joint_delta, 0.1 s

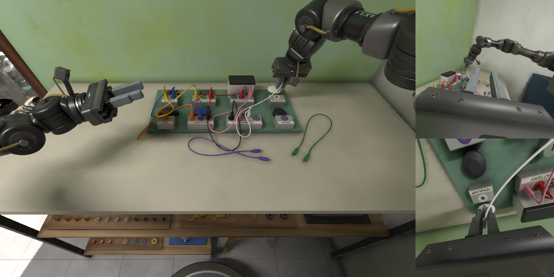R joints 102 18 -113 52 -64 9 127, 752 -272 103, 34 0 -94, -1 100 0, 10. L joints 79 62 -103 112 26 31 -99, 519 171 249, 21 -96 21, -98 -21 0, 25. Torso joints 645. Base. Camera 127 0 536, 64 0 -77, 0 -100 0

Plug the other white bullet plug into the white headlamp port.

R498500500499501499500490 L498499500498501502499500
